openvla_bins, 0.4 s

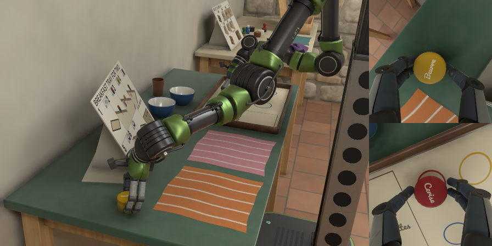R 192 -133 1904, -25 81 52, 55 -32 77, 65, tips 0 -42 145, 12 40 147, -12 41 147. L -154 214 1153, -28 91 31, -33 -40 86, 46, tips 0 32 145, 12 -32 147, -12 -32 147. Base. Camera 696, 4 -91 -41

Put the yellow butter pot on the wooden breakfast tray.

108 81 112 128 128 128 132 128 128 128 128 128 128 128 128 128 128 128 128 128 128 128 64 128 128 128 128 128 128 128 128 128 128 128 128
